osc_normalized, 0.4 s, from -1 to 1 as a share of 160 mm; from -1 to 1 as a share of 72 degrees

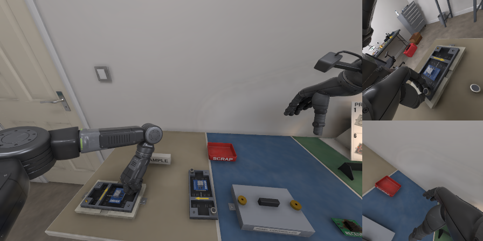R 534 -328 310, 0 0 -100, 100 0 0, 96, tips 15 -12 123, 21 106 124, 4 106 125, -13 107 122, -28 104 102. L 446 221 44, 0 0 -100, 89 -45 -1, 4, tips 6 -37 122, 24 -58 126, 6 -55 125, -10 -43 56, -22 -42 51. Base. Camera 166 7 499, 87 9 -48, 10 -100 -2

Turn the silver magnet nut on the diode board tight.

[0.002, 0.004, 0.000, 0.000, 0.000, 0.000, -1.00, 0.000, 0.000, 0.000, 0.000, 0.000, 0.000, 0.000, 0.000, 0.000, 0.000, 0.000, 0.000, 0.000, 0.000, 0.000, 0.006, 0.004, 0.001, 0.000, -0.003, -0.004, 0.55, 0.006, 0.035, 0.002, 0.000, -0.039, -0.003, 0.001, -0.055, -0.004, 0.001, 0.002, 0.020, 0.000, 0.000, 0.000, 0.000, 0.000, 0.000]
